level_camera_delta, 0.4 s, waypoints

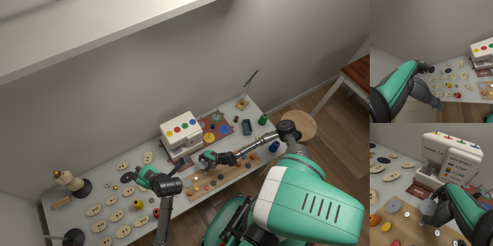R 59 1404 484, -34 91 -23, -58 -1 81, 30, tips 15 14 124, 15 75 125, 6 44 66, -10 40 58, -21 40 53. L -145 889 249, 0 100 0, 79 0 -62, 96, tips 15 12 123, 21 -106 124, 4 -106 125, -13 -107 122, -28 -104 102. Base. Camera 1507, -3 88 48, 100 4 0

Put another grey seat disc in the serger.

R547452578500512500485t500510499i501491499m500501496r499503498l500501498 L500500500 B500500500
